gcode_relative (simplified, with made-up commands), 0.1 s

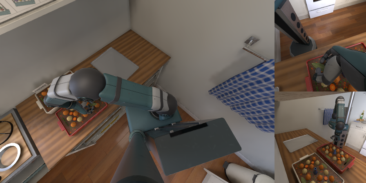R 227 431 124, 44 -57 -70, -77 16 -62, 11, tips 17 27 107, 18 63 108, 7 44 68. Base. Camera -6 159 790, 35 -9 -93, -25 -97 0

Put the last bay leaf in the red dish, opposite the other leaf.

G91 G1 X-6.7 Y6.9 Z0.0 A-1.0 B1.3 C3.1 S8.9
